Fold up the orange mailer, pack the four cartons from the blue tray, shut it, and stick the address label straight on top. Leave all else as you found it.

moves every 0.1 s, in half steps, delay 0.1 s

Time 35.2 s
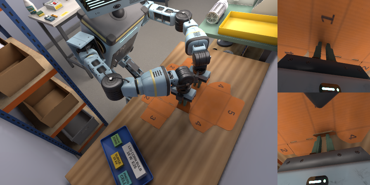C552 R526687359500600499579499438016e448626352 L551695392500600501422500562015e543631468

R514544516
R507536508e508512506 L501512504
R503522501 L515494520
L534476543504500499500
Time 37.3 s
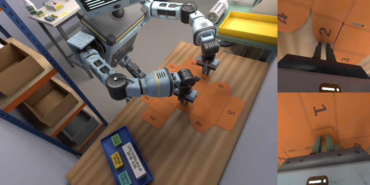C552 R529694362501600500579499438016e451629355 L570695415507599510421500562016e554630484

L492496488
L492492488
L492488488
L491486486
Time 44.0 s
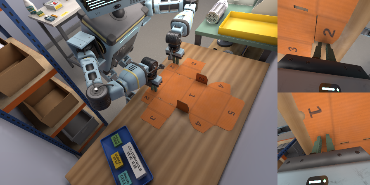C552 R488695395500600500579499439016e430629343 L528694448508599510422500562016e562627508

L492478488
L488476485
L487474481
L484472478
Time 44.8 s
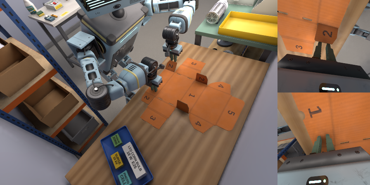C552 R488695395501600500579499439016e430629343 L522682440507599509422500563016e560621499

L462508450491500510500
L462518450489500510500e492514469
L464528451488500508500
L470540462491500505500
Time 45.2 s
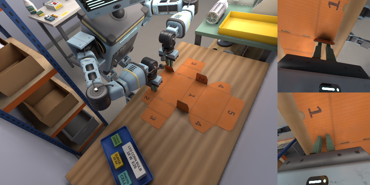C552 R488695395501600500579499439016e430629343 L515685431502600503422499562016e558623493

L480546471497500503500
L488544483
R497514497 L494536489
R482496479 L499520496
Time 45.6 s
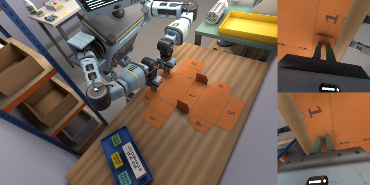C552 R488695395501600500579499439016e430629343 L511694426500600501422499563016e556629487

R464476455497500503500
R450474435495502504500
R446488428493502504500e422482482
R441498425492502507500e421488487
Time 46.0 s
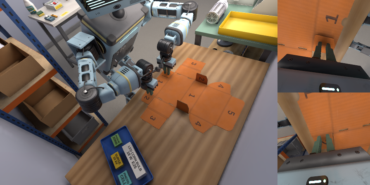C552 R478692382498600497578499438016e416626339 L511694426500600500422500563016e556630487

R444502428494500506500e425492492
R455514443496500506500
R472522463495502504500
R488526483
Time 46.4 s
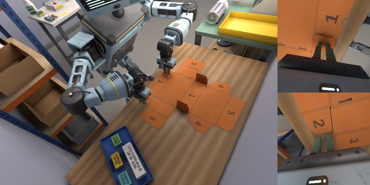C552 R468694370494600492578500437016e403626338 L511694426500600500422500563016e556630487

R498524494
R501516497
hold
hold
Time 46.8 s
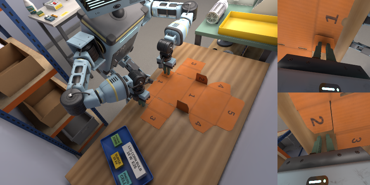C552 R467696370494600492578500437016e403627338 L511694426500600500422500562016e556630487

R508508506
R513504513
R519502519
R517502518
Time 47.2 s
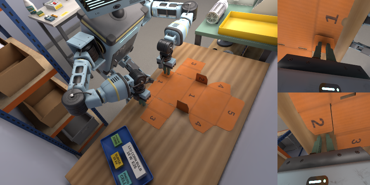C552 R469696371493599492578500437016e405627338 L511694426500600500422500563016e556630487

R512502511
R512502511
R512498511
R510492511
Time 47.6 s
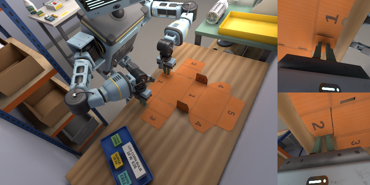C552 R469696372492599490578500437016e408627338 L511694426500600501422500562015e556630487

R510486511
R510484511
R513484513
R513482514
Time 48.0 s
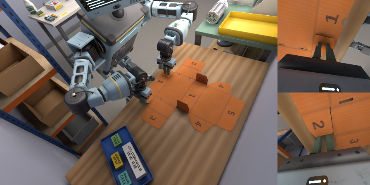C552 R470693372492599490577500437016e408626338 L511694426500600501422500563015e556630487

R514476516
R517474518
R513472514
R516472516e520480502
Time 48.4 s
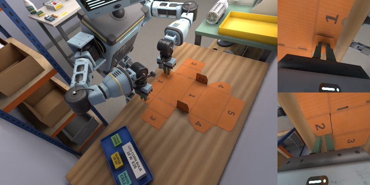C552 R472687376494599492578500437016e411624339 L511694426500600500422500563015e556630487

R523474524
R528480533
R533490540505500496500
R538504542510500492500
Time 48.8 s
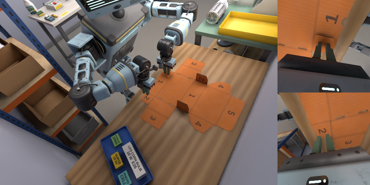C552 R478683383495600493578499437016e419621340 L511694426500600500422500563015e556630487

R538520544512500492500
R538530544510500492500
R531540536e537520510
R522546526503500497500e531516510
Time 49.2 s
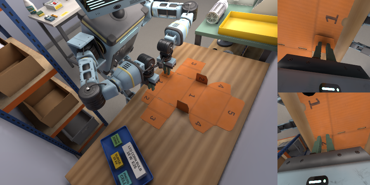C552 R486688392500600499578500437016e427625342 L511694426500600500422500563015e556630487

R514544516e522520509
R506536506
R503520501
hold
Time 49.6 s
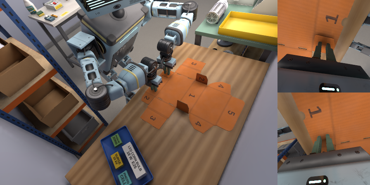C552 R488695395501600500578499437016e430628343 L511694426500600500422500563015e556630487

hold
R481488475499500503500
R462474450497500503500
R449478433495500504500
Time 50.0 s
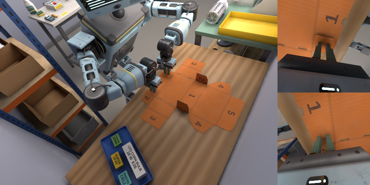C552 R485693391500600499578500437016e428628342 L511694426500600500422500563015e556630487

R444492428494500506500
R441500427494500506500e424486488
R444502430493500504500e428488493
R458512447493500504500
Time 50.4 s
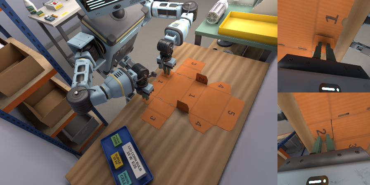C552 R471692374496600494578499437016e407625338 L511694426500600500422500563015e556630487

R476522466
R490526482499500503500
R498524494
R500516500
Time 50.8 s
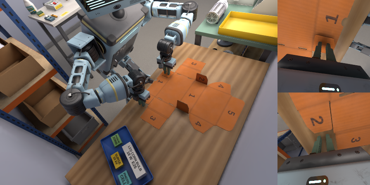C552 R468696369494600492578499437016e403626338 L511694426500600500422500563015e556630487

R500510500
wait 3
R506506504
R511504509500498500500
R518504515500498500500
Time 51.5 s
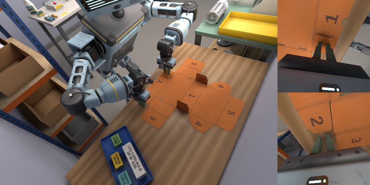C552 R468696370494599492578499438016e404627338 L511694426500600500422500563015e556630487

R516504516
R510504511
R506504506
hold
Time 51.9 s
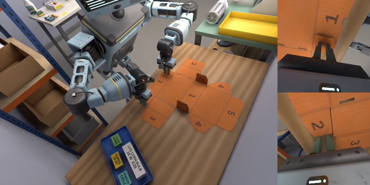C552 R470696372493599491578500438016e407627338 L511694426500600500422500563015e556630487

hold
R509504508
R510504509
R510500511
R510494511
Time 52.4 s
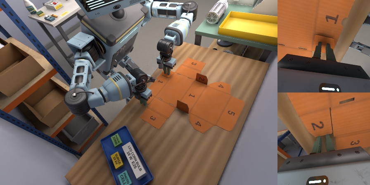C552 R470696372493599490578500437016e408627338 L511694426500600500422500563015e556630487

R510490511
R510486511
R510484511
R511482513
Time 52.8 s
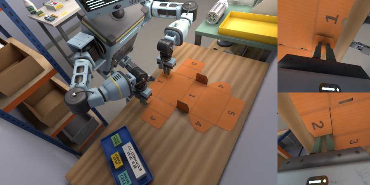C552 R470694372492599490578500437016e408626338 L511694426500600501422500563015e556630487

R510488511
hold
hold
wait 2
R513488513
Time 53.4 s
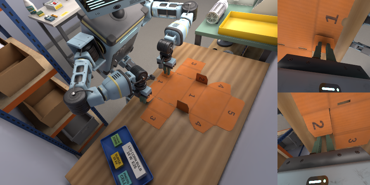C552 R470692372493599490578500437016e408625338 L511694426500600500422500563015e556630487

R517476518
R520470523
R524472528
R529478536e535484505
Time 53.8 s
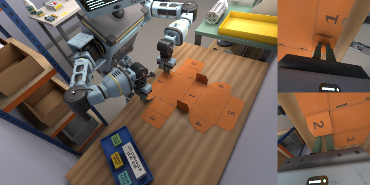C552 R472686374493599490578500437016e411622339 L511694426500600500422500563015e556630487

R536486543e544488506
R540498548507500496500e548498509
R542508549512500492500e541506509
R540520548513500489500
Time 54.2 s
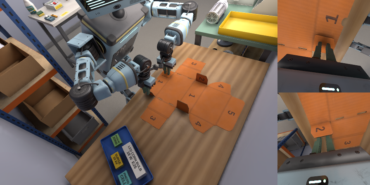C552 R480683384495600494578499437016e421621341 L511694426500600500422500563015e556630487

R536532545512500492500
R534538537
R524544528
R514542516
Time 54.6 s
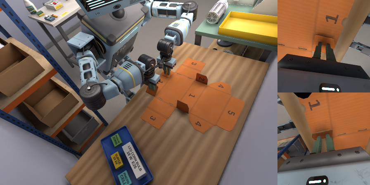C552 R487690393500600500578500437016e429626343 L511694426500600500422500563015e556630487

R507536508
R503522503
R503518501502500499500
hold
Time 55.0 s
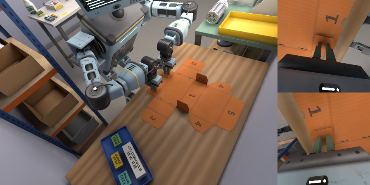C552 R488694394500600499578499437016e430628343 L511694426500600500422500563015e556630487

hold
R503472501500500500540 L499470498
R502428499500500500540e497456499 L499430496500500500540e499456496
R499406496499500498540 L502414489500500500540e499450496
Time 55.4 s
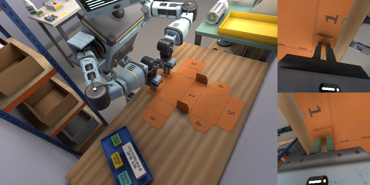C552 R488689394501600500578500437031e430624343 L511689425500600500422499562016e556626487

R494416494499500498540 L507432477500500500540e494464487
R491450486499500498540 L518472447500500500540e486486471
R488480477497500499540 L527508423500500500540e475502452
R484494472497500499528 L528526410500500500534
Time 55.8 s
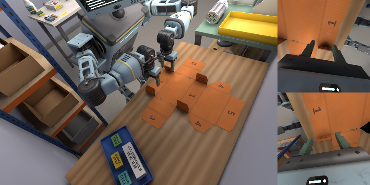C552 R487675393502600500578498437082e427618342 L513678419500600500422500563066e554621484

R482500472497500497500 L528532410500500500500
R483504476 L525538419
R488510479499500498500 L522540433
R492526484499500498500 L515542459
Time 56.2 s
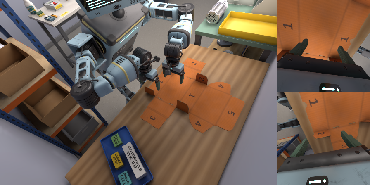C552 R483675386504600498578496437110e418618340 L519686398499600501422499563100e545627469

R495542491 L507544483
R497548499 L502532495
R500546500 L502518499
R500532500
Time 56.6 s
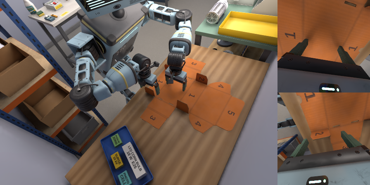C552 R482682385504600498578495438110e417622340 L520693394500600501422499563100e543630467

R500518500 L500502500
R500508500
hold
hold
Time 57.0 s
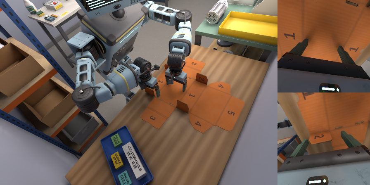C552 R482687385505600497578495438110e417625340 L520693394500600500422500563100e543631467

hold
hold
R507500502 L500510500
R513500502 L500518500
R514500497500502500500 L500518500
